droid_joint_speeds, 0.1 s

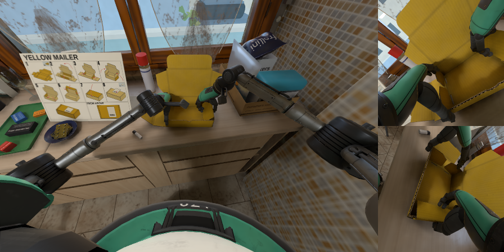R joints 61 29 -64 81 69 -68 -33, 543 -61 47, 9 -20 -98, 28 94 -17, 44, tips 15 17 124, 24 76 126, 7 76 125, -10 40 66, -21 39 60. L joints 32 38 -46 116 10 -78 55, 508 129 62, 18 1 -98, -98 -4 -18, 96, tips 15 20 119, 21 -113 120, 4 -114 122, -12 -114 118, -29 -111 98. Torso joints 344. Base. Head 3 50. Camera 93 4 493, 61 4 -79, 6 -100 0

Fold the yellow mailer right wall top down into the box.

[0.00, -0.01, 0.00, -0.03, 0.01, 0.00, -0.02, 0.58, 0.000, 0.000, 0.000, 0.000, 0.000, 0.000, 0.000, 0.000, 0.000, 0.000, 0.000, 0.000, 0.000, 0.000, 0.000, -0.04, -0.02, -0.03, -0.02, -0.06, 0.02, 0.03, 0.00, 0.000, 0.000, 0.000, 0.000, 0.000, 0.000, 0.000, 0.000, 0.000, 0.000, 0.000, 0.000, 0.000, 0.000, 0.000, 0.000, 0.000, 0.000, 0.00, 0.00, 0.00]
